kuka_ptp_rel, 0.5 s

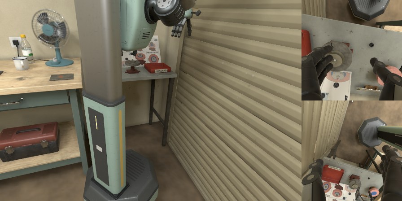R joints -29 143 56 132 -65 39 8, 384 -176 1216, -1 0 -100, -99 16 1, 126, tips 0 -75 145, 23 74 147, 0 74 147, -23 74 147. L joints 112 57 -119 133 -75 2 133, 387 266 1020, 0 1 -100, -87 50 1, 84, tips 0 51 145, 23 -50 147, 0 -50 147, -23 -51 147. Torso joints 824. Base. Camera -644 -625 1326, 75 47 -46, 56 -83 6

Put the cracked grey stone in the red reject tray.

R: PTP_REL {A1 0.19, A2 -0.19, A3 0.10, A4 0.31, A5 -0.02, A6 0.04, A7 0.18}
L: PTP_REL {A1 -4.84, A2 -4.66, A3 -0.79, A4 -14.92, A5 3.27, A6 0.09, A7 -14.59}
L: GRIP(124.3)
L: SET_thumb({thumb_x 0.0, thumb_y 15.3, thumb_z 0.9})
L: SET_index({index_x 0.0, index_y -16.4, index_z 0.3})
L: SET_middle({middle_x 0.0, middle_y -17.9, middle_z -0.2})
L: SET_ring({ring_x 0.0, ring_y -15.7, ring_z 0.3})
